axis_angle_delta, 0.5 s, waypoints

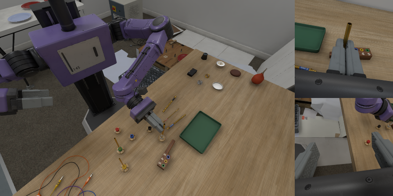R 362 -222 193, 11 88 -47, 90 11 41, 94. L 653 56 91, 96 17 -24, 17 -98 0, 6. Camera 808 -123 572, -49 37 -79, 60 80 0

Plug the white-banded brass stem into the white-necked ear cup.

right position: 0.0 0.0 0.0; rotation: -0.98 0.06 -0.21 0.1
left position: 0.1 0.0 -0.6; gripper: 2.3
